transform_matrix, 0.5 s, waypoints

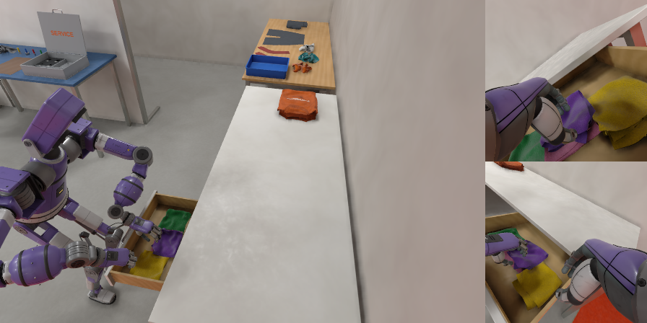R 483 -248 898, -14 24 -96, 92 38 -4, 30, tips 15 24 124, 21 69 125, 4 69 125, -13 70 122. L 487 -51 755, 29 1 -96, -96 0 -29, 36, tips 15 -21 124, 21 -72 125, 4 -72 125, -13 -73 122. Base. Camera 1045 -749 1956, -13 74 -66, 98 19 2
right matrix: -0.361 0.922 -0.140 0.483 0.892 0.385 0.237 -0.248 0.272 -0.039 -0.961 0.898; gripper: 0.030; thumb: 0.015 0.024 0.124; index: 0.021 0.069 0.125; middle: 0.004 0.069 0.125; ring: -0.013 0.070 0.122
left matrix: 0.003 -0.958 0.288 0.487 -1.000 -0.001 0.009 -0.051 -0.008 -0.288 -0.958 0.755; gripper: 0.036; thumb: 0.015 -0.021 0.124; index: 0.021 -0.072 0.125; middle: 0.004 -0.072 0.125; ring: -0.013 -0.073 0.122
base: 0.000 0.000 0.000

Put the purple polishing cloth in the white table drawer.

right matrix: -0.371 0.917 -0.144 0.482 0.888 0.396 0.235 -0.249 0.272 -0.040 -0.961 0.898; thumb: 0.015 0.024 0.125; index: 0.021 0.070 0.125; middle: 0.004 0.070 0.125; ring: -0.012 0.069 0.122
left matrix: 0.003 -0.951 0.310 0.483 -1.000 -0.004 -0.002 -0.053 0.003 -0.310 -0.951 0.708; ring: -0.013 -0.072 0.122
